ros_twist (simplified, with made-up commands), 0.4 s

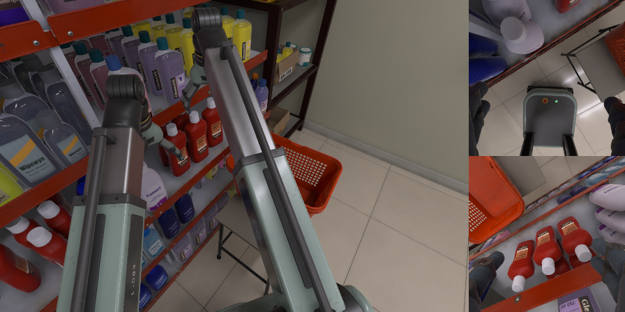R 669 -131 1101, 17 6 -98, -13 99 4, 101, tips 0 -59 148, 12 59 148, -12 59 148. L 536 56 1023, 9 0 -100, 0 -100 0, 126, tips 0 75 145, 12 -74 147, -12 -74 147. Camera 37 -25 1513, 66 -21 -72, -31 -95 0

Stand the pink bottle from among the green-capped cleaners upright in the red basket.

right_twist: {linear: {x: -0.038, y: 0.118, z: 0.059}, angular: {x: 0.15, y: -0.52, z: 0.39}}
right_gripper: {position: 0.113}
right_thumb: {thumb_x: 0.000, thumb_y: -0.007, thumb_z: -0.005}
right_index: {index_x: 0.000, index_y: 0.006, index_z: -0.003}
right_middle: {middle_x: 0.000, middle_y: 0.006, middle_z: -0.003}
left_twist: {linear: {x: -0.114, y: 0.094, z: -0.094}, angular: {x: 0.02, y: -0.02, z: 0.00}}
left_gripper: {position: 0.126}
left_thumb: {thumb_x: 0.000, thumb_y: 0.000, thumb_z: 0.000}
left_index: {index_x: 0.000, index_y: 0.000, index_z: 0.000}
left_middle: {middle_x: 0.000, middle_y: 0.000, middle_z: 0.000}
